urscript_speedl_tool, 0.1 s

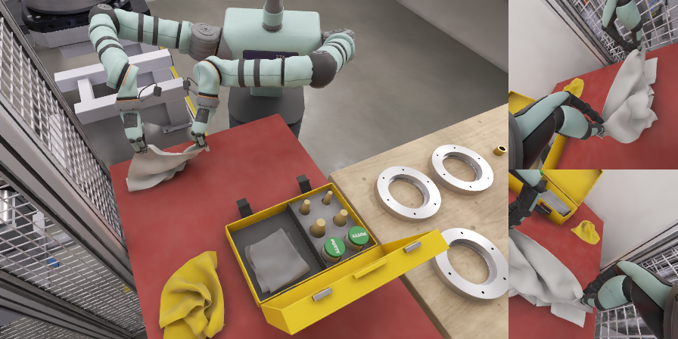R -301 665 555, 0 100 0, 12 0 -99, 0, tips 14 31 105, 18 43 105, 7 42 106. L -136 670 586, 0 100 0, 22 0 98, 0, tips 13 -35 105, 19 -44 105, 2 -38 105. Base. Camera 792, 2 81 59, 100 -3 0

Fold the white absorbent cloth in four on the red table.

speedl(in_tool([0.022, 0.000, -0.050, 0.00, 0.00, 0.00]), a=5) # right
rq_move(255) # right
set_thumb([0.000, 0.000, 0.000]) # right
set_index([0.000, 0.000, 0.000]) # right
set_middle([0.000, 0.000, 0.000]) # right
speedl(in_tool([-0.026, 0.017, -0.052, -0.01, -0.01, -0.04]), a=5) # left
rq_move(255) # left
set_thumb([0.000, 0.000, 0.000]) # left
set_index([0.000, 0.000, 0.000]) # left
set_middle([0.000, 0.000, 0.000]) # left
set_base([0.000, 0.000, 0.00])
